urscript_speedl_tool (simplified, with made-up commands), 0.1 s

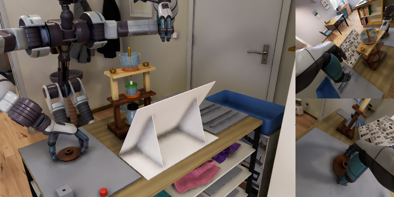R -346 560 820, 1 100 0, 86 -1 52, 93, tips 21 0 153, 30 115 154, 5 113 154. L 77 165 1234, 0 100 0, -17 0 99, 59, tips 21 -18 153, 34 -98 154, 9 -98 154. Base. Camera 588, -1 38 93, 100 3 0

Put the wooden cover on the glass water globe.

right: speedl(in_tool([-0.001, 0.000, -0.006, 0.00, 0.00, 0.00]), a=5)
right: rq_move(91)
right: set_thumb([0.005, 0.036, 0.000])
right: set_index([-0.005, -0.030, 0.002])
right: set_middle([0.000, -0.011, 0.000])
left: speedl(in_tool([0.000, 0.000, 0.000, 0.00, 0.00, 0.00]), a=5)
left: rq_move(127)
left: set_thumb([0.000, 0.000, 0.000])
left: set_index([0.000, 0.000, 0.000])
left: set_middle([0.000, 0.000, 0.000])
set_base([0.000, 0.000, 0.00])
